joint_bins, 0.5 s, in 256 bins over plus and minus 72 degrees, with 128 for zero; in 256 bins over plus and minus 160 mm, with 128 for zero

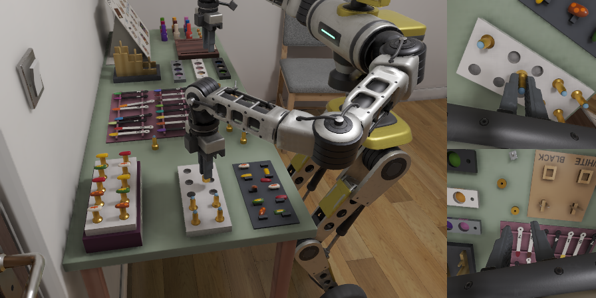R joints 105 79 -93 117 -82 99 -156, 360 -350 182, 1 0 -100, -26 97 0, 27. L joints 75 38 -77 90 79 -94 65, 486 180 66, -1 0 -100, -26 97 0, 11. Torso joints 366. Base. Camera 627 886 636, -21 -79 -57, -97 25 1

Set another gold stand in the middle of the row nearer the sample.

128 128 128 128 128 128 128 63 130 123 125 108 128 133 113 1 128 128 128 128
